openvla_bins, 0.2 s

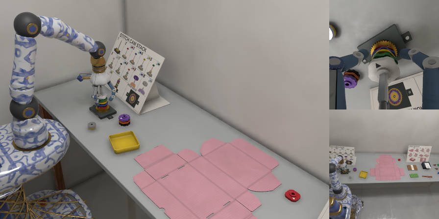R -300 -52 1673, -2 85 53, 36 -49 79, 65, tips 0 -40 147, 36 20 147, -35 20 147. Base. Camera 1719, 2 -84 -54

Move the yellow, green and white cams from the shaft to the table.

128 128 128 128 128 128 106 128 132 128 124 126 128 130 126 128 128 128 128
